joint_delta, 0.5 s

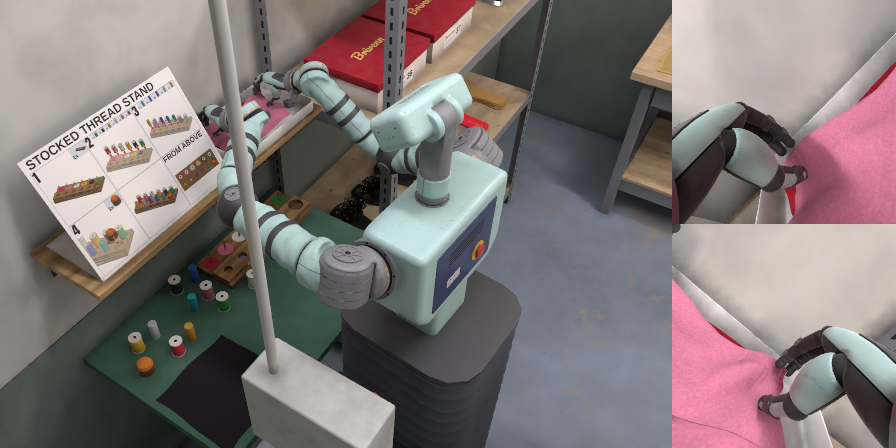R joints 51 17 2 85 35 -81 36, 672 -214 457, 47 9 -88, 88 -1 47, 35, tips 12 16 104, 17 63 106, 3 63 105. L joints 88 18 -66 59 45 -75 93, 684 -24 458, 47 0 -88, -88 -2 -47, 23, tips 13 -21 105, 18 -57 105, 3 -57 106. Torso joints 402. Base. Camera -491 890 1544, 45 -54 -71, -78 -62 -2

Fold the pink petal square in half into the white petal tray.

R519501509501522464506501t501499500i500500500m500500500 L512505515504525481486501t500501500i500500500m500499500 B500500500
